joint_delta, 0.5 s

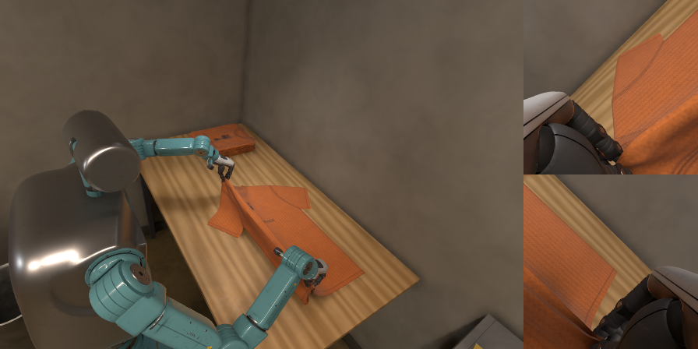R joints 43 28 -14 96 27 -86 15, 594 -306 935, 2 0 -100, 100 0 2, 0, tips 15 34 125, 21 50 125, 5 50 125. L joints 61 52 -52 96 47 -68 37, 593 314 935, 2 0 -100, -100 0 -2, 0, tips 16 -35 125, 22 -50 126, 2 -50 126. Torso joints 301. Base. Camera 75 -666 1788, 48 65 -59, 84 -53 10

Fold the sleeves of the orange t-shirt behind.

R600486492450505475485501t505539480i496473485m500489494 L583471505455520467470500t504459479i496526486m504512492 B500500500
